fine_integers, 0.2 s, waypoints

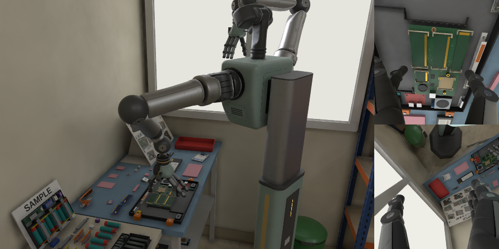R 292 -179 604, 0 0 -100, 0 100 0, 126, tips 0 -75 145, 23 74 147, 0 74 147, -23 74 147. L 271 352 34, 1 -1 -100, 87 50 0, 114, tips 0 67 145, 23 -101 130, 0 -65 147, -23 -102 129. Base. Camera -660 1139 790, 66 -67 -34, -71 -71 0
29206,-17863,60384,34,-31407,-26,12610,0,-7531,14509,2303,7365,14673,0,7365,14673,-2303,7365,14673,27053,35235,3418,15654,27087,-96,11449,0,6675,14487,2303,-10120,13049,0,-6544,14698,-2303,-10197,12933,0,0,0

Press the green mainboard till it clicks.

29177,-17876,60389,34,-31401,-31,12610,0,-7528,14510,2303,7360,14675,0,7360,14675,-2303,7360,14675,26999,35300,3433,15657,27085,-95,10076,0,5875,14487,2303,-10249,12929,0,-5744,14698,-2303,-10194,12899,-1,0,1
